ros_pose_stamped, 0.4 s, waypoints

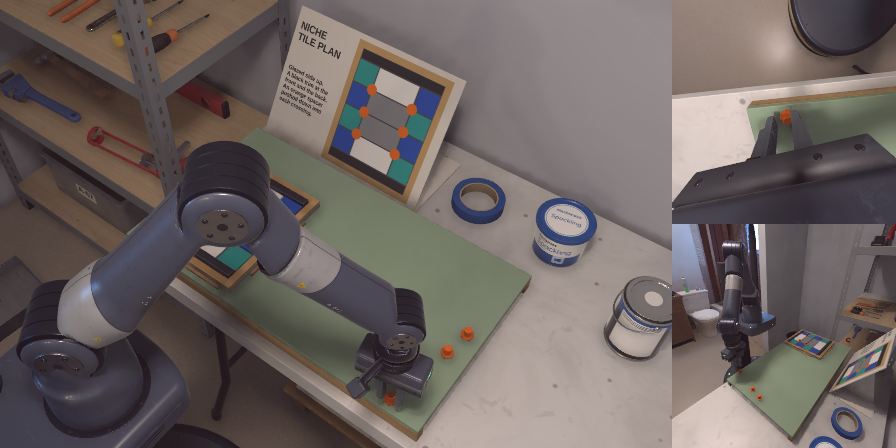R 349 -361 827, 0 0 -100, -18 98 0, 22. Base. Camera -158 -632 1917, 52 39 -76, 60 -80 0
pose: {position: {x: 0.3488, y: -0.3610, z: 0.8265}, orientation: {x: -0.091, y: 0.996, z: 0.001, w: 0.002}}
gripper: {position: 0.0218}
base: {forward: 0.0000, left: 0.0000, turn_left: 0.000}

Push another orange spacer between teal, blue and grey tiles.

pose: {position: {x: 0.3592, y: -0.3572, z: 0.8154}, orientation: {x: -0.095, y: 0.995, z: 0.001, w: 0.002}}
base: {forward: -0.0001, left: -0.0002, turn_left: 0.000}
